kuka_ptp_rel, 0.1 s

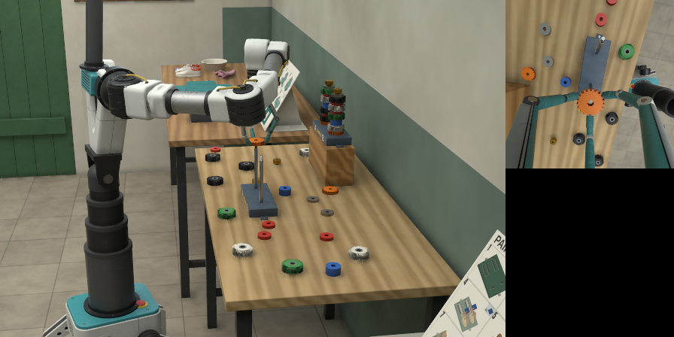R joints 98 55 -79 108 -84 102 91, 468 -200 198, 0 0 -100, -80 60 0, 49, tips 0 -31 198, 29 17 199, -25 15 198. Torso joints 303. Base. Camera -484 -2219 917, 40 85 -34, 91 -42 0

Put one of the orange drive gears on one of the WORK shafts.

PTP_REL {A1 -0.57, A2 0.14, A3 -0.79, A4 0.25, A5 -0.69, A6 -1.08, A7 -0.03}
GRIP(34.3)
